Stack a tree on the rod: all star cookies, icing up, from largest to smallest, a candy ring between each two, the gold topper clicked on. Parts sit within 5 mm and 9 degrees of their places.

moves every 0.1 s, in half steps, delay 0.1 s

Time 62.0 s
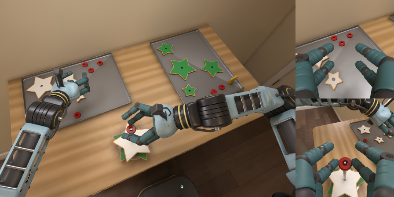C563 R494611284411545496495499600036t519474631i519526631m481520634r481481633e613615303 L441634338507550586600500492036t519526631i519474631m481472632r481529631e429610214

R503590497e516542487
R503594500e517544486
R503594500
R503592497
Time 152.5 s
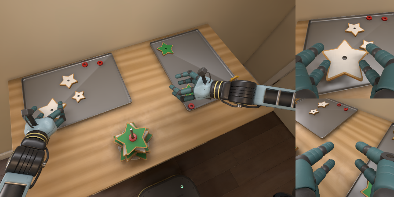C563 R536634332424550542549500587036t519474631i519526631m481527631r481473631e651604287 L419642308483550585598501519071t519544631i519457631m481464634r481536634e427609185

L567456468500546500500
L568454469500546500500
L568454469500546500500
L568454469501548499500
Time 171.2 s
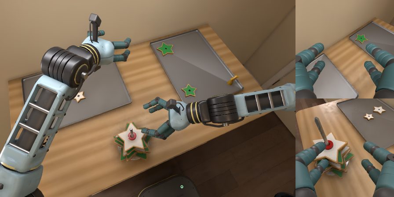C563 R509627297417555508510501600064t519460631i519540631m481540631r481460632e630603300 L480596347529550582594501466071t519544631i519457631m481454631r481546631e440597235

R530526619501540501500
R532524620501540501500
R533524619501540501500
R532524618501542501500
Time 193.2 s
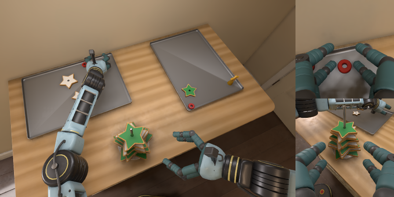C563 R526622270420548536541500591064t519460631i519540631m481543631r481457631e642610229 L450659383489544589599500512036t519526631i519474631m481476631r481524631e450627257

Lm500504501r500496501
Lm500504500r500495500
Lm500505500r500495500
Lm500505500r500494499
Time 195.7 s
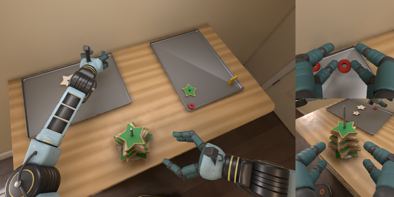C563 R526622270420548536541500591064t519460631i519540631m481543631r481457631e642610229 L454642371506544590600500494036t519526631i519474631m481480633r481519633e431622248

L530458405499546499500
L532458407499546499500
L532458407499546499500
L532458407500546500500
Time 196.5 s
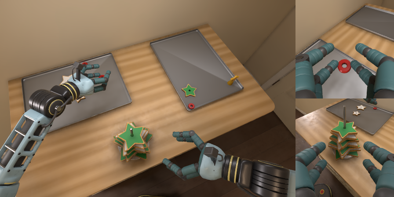C563 R526622270420548536541500591064t519460631i519540631m481543631r481457631e642610229 L465628339550544574583501444036t519526631i519474631m481480633r481519633e414618226

L532456407500546500500
L532458407500546500500
L530458408500546500500
L530458408499546499500
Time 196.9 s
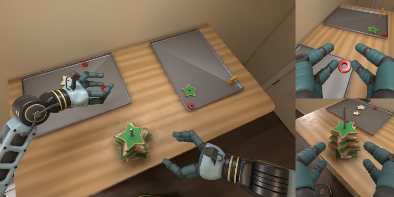C563 R526622270420548536541500591064t519460631i519540631m481543631r481457631e642610229 L471621322568544558565501424036t519526631i519474631m481480633r481519633e411616220

L532456410499546499500
L532456410499546499500
L530456408501546499500
L530458408501546499500
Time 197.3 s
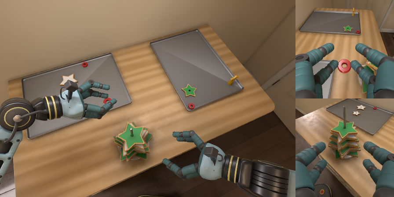C563 R526622270420548536541500591064t519460631i519540631m481543631r481457631e642610229 L475614308580544541545500411036t519526631i519474631m481480633r481519633e409615216

L529460413500544500500
L525466428499538499500
L520474446499528499500
L513484468
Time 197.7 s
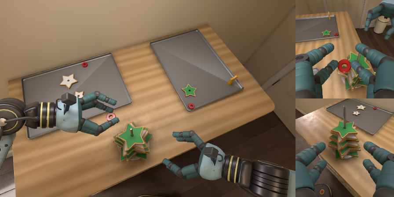C563 R526622270420548536541500591064t519460631i519540631m481543631r481457631e642610229 L481607290588544516518501402036t519526631i519474631m481480633r481519633e409614216

L507492484500508500500
hold
hold
hold
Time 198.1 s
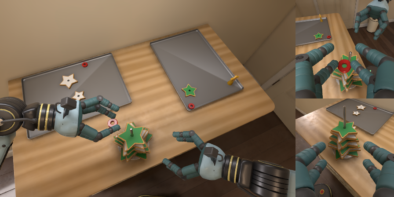C563 R526622270420548536541500591064t519460631i519540631m481543631r481457631e642610229 L483605287589544510511500401036t519526631i519474631m481480633r481519633e410614217

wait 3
L501500499
hold
hold
L503498497
hold
L506498497
L521500493
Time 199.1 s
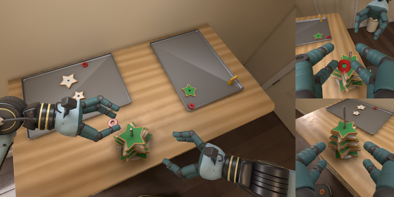C563 R526622270420548536541500591064t519460631i519540631m481543631r481457631e642610229 L483605287589544510511500401036t519526631i519474631m481480633r481519633e410614217

L543500489
L558502485
L562502483
L548504486
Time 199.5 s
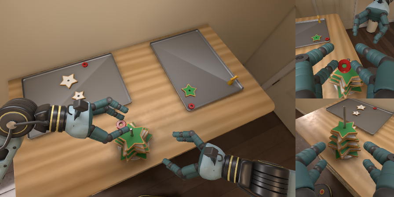C563 R526622270420548536541500591064t519460631i519540631m481543631r481457631e642610229 L490605285589544510511500401036t519526631i519474631m481480633r481519633e410615218

L530506490
L514510494
L506512497
L503514497
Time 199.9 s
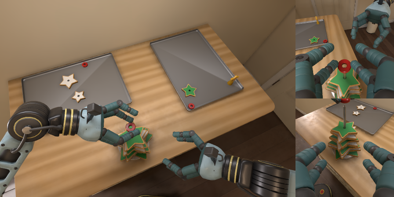C563 R526622270420548536541500591064t519460631i519540631m481543631r481457631e642610229 L495607284589544510511500401036t519526631i519474631m481480633r481519633e410615219

L501516496
L501518496
L500524497
L501542499
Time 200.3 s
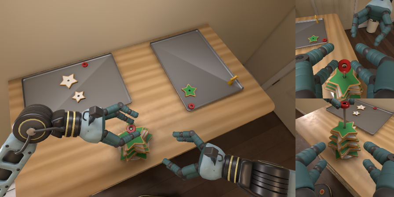C563 R526622270420548536541500591064t519460631i519540631m481543631r481457631e642610229 L495610284589544510511500401036t519526631i519474631m481480633r481519633e410615218

L501562499
L501570499
L500566497
L500550497
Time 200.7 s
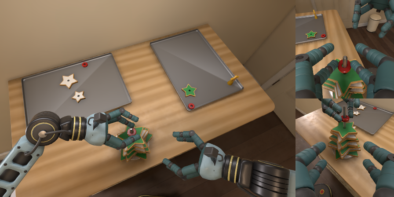C563 R526622270420548536541500591064t519460631i519540631m481543631r481457631e642610229 L495619284590544510511500401036t519526631i519474631m481480633r481519633e409616215

L501534496
hold
L501506499
hold
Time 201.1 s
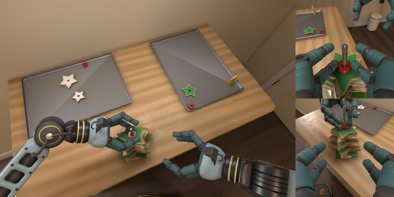C563 R526622270420548536541500591064t519460631i519540631m481543631r481457631e642610229 L495627284590544510511500401036t519526631i519474631m481480633r481519633e408616213

hold
hold
L501498496m500495500r500506500
Lr500505500
Lr500505500
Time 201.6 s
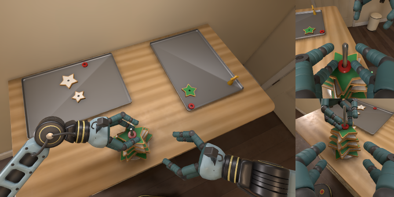C563 R526622270420548536541500591064t519460631i519540631m481543631r481457631e642610229 L495627284589544510511500401036t519526631i519474631m481479633r481521633e409616213

Lm500496499r500504499
Lm500497499r500503499
Lm500497499r500503499
Lm500497499r500503499
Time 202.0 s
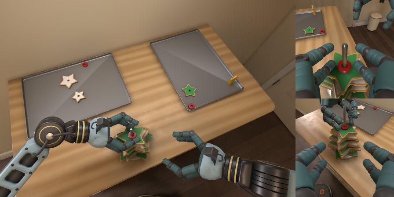C563 R526622270420548536541500591064t519460631i519540631m481543631r481457631e642610229 L495627284589544510511500401036t519526631i519474631m481474633r481526632e408616213

Lm500498499
Lm500499499
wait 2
L483486497t500511500i500489500m500491500r500509500
L463472497
L432468502500494500500
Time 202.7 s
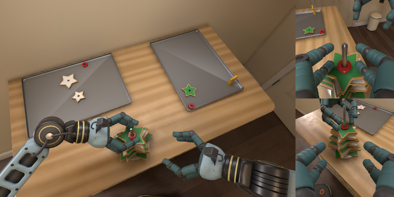C563 R526622270420548536541500591064t519460631i519540631m481543631r481457631e642610229 L494626284589544510511500401039t519528631i519472631m481471632r481529631e408616213

L409476513500488500500
L402496537499478501500
L406516562500470503500
L415530579500462503500
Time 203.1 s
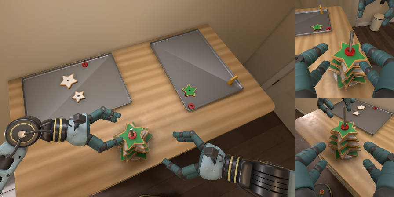C563 R526622270420548536541500591064t519460631i519540631m481543631r481457631e642610229 L480622287589544515517500401057t519536631i519464631m481463632r481536631e407614207

L417538584500460503500
L417538584499458504500
L417538584499458504500
L417536584499458504500
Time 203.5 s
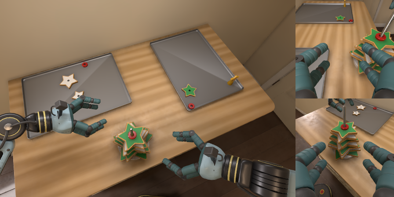C563 R526622270420548536541500591064t519460631i519540631m481543631r481457631e642610229 L465628301582545535539500408057t519537631i519463631m481463632r481537631e407614207

L419536586500458503500
L419538586500458503500
L419538586499456504500
Re499500499 L417536584499456504500e511512537
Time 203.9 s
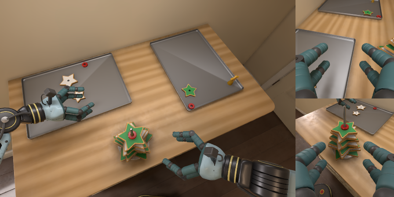C563 R526622270420548536541500591064t519460631i519540631m481543631r481457631e642610229 L449635317571546553560500420057t519537631i519463631m481463632r481537631e408616212

L419536586499456504500e514512543
L419536586500458503500e517510551
L417536587500458503500e524516553
L419534586499458504500
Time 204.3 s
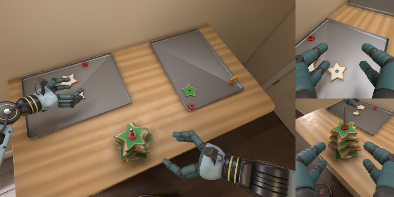C563 R526622270420548536541500591064t519460631i519540631m481543631r481457631e642610229 L436640331557548567576499435057t519537631i519463631m481463632r481537631e410619219

L422534583497458503500
L436528569499464501500
L452522551500472503500
L473512529500482503500
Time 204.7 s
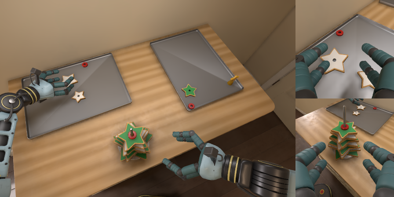C563 R526622270420548536541500591064t519460631i519540631m481543631r481457631e642610229 L419647348537550578590499457057t519537631i519463631m481463632r481537631e416622229

hold
hold
hold
hold
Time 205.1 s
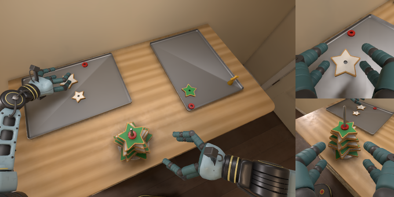C563 R526622270420548536541500591064t519460631i519540631m481543631r481457631e642610229 L415649352531550581593500464057t519537631i519463631m481463632r481537631e418622233

L506514503
L508528509500502500500
L510538510
L508536509
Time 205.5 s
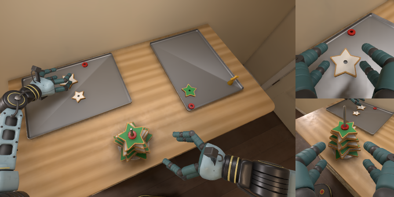C563 R526622270420548536541500591064t519460631i519540631m481543631r481457631e642610229 L416652352531550581593500464057t519537631i519463631m481463632r481537631e419623234

L507532504500502500500
L504524501
hold
hold
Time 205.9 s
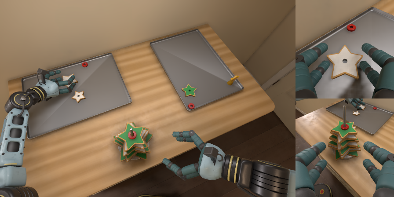C563 R526622270420548536541500591064t519460631i519540631m481543631r481457631e642610229 L417658354532550580593500463057t519537631i519463631m481463632r481537631e421626236

hold
L503498497
hold
Lm500508500r500492500
Lm500510501r500490501
hold
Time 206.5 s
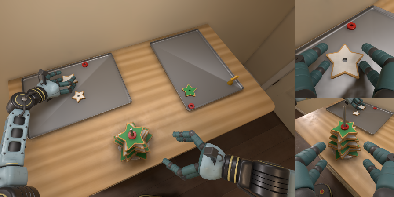C563 R526622270420548536541500591064t519460631i519540631m481543631r481457631e642610229 L417659354532550580593500463057t519537631i519463631m481464632r481536631e421626236

Lm500508502r500491501
Lm500508501r500491501
Lm500509501r500491501
Lm500511500r500489500
hold
